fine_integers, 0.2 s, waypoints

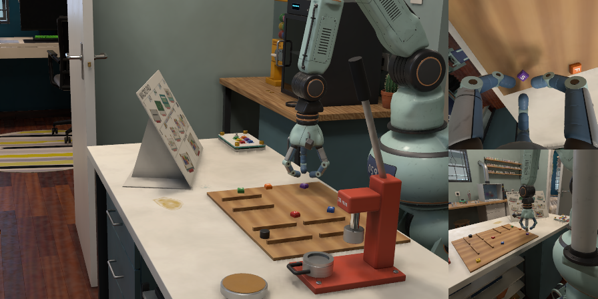R 306 1 42, -1 0 -100, 63 -78 0, 29, tips 0 -22 133, 19 11 132, -19 11 132. Base. Camera 1094 1587 590, -32 -91 -26, -95 32 2
30630,128,4212,-29594,-10535,174,2878,0,-2239,13270,1923,1141,13247,-1931,1141,13245,0,0,0

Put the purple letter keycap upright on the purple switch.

30620,177,3476,-29597,-10539,153,2923,0,-2296,13247,1942,1163,13261,-1955,1129,13167,2,0,0
